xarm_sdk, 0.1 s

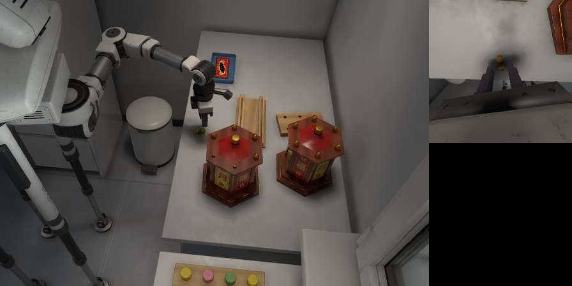R 640 140 72, 1 -1 -100, 9 -100 1, 30. Base. Camera 564 -792 1102, 8 62 -78, 100 -9 3
arm.set_servo_cartesian([640.4, 140.3, 72.4, 179.4, -0.4, 5.3])
arm.set_gripper_position(232)
base.move(0.0, 0.0, 0.0)

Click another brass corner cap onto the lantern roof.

arm.set_servo_cartesian([638.3, 142.7, 49.4, 179.5, -0.4, 5.5])
